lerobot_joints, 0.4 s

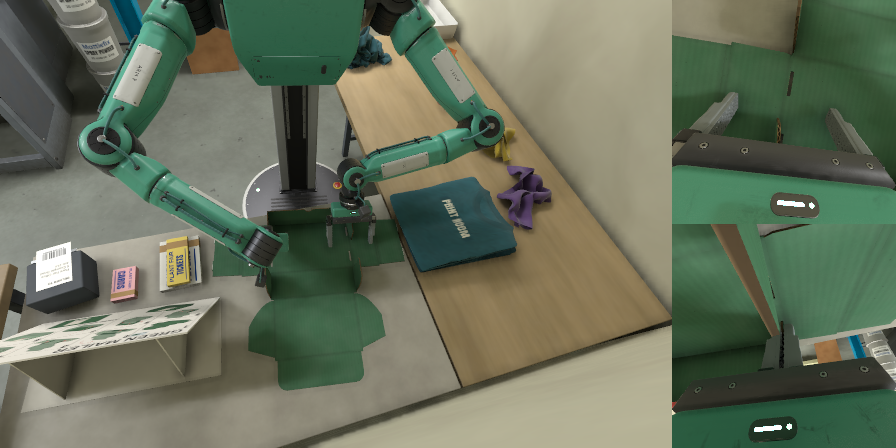R joints 71 25 -98 81 102 -89 55, 506 -112 27, -53 0 -85, -1 -100 0, 2. L joints 57 38 -92 115 27 -78 86, 525 124 25, 49 0 -87, 0 -100 0, 110. Torso joints 673. Base. Camera 957 -41 863, -50 13 -85, 13 99 8
{"right_j1.pos": 70.7, "right_j2.pos": 25.4, "right_j3.pos": -98.2, "right_j4.pos": 80.9, "right_j5.pos": 101.7, "right_j6.pos": -88.9, "right_j7.pos": 55.2, "right_grip.pos": 2, "left_j1.pos": 56.8, "left_j2.pos": 37.8, "left_j3.pos": -91.9, "left_j4.pos": 115.4, "left_j5.pos": 27.0, "left_j6.pos": -78.4, "left_j7.pos": 85.5, "left_grip.pos": 100, "t1.pos": 673.1, "forward.pos": 0.0, "left.pos": 0.0, "turn_left.pos": 0.0}

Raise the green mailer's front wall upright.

{"right_j1.pos": 70.4, "right_j2.pos": 25.8, "right_j3.pos": -98.8, "right_j4.pos": 82.3, "right_j5.pos": 99.8, "right_j6.pos": -87.2, "right_j7.pos": 56.4, "right_grip.pos": 0, "left_j1.pos": 56.4, "left_j2.pos": 37.3, "left_j3.pos": -93.2, "left_j4.pos": 113.7, "left_j5.pos": 26.0, "left_j6.pos": -76.7, "left_j7.pos": 86.1, "left_grip.pos": 100, "t1.pos": 672.2, "forward.pos": -0.3, "left.pos": 0.1, "turn_left.pos": 0.0}
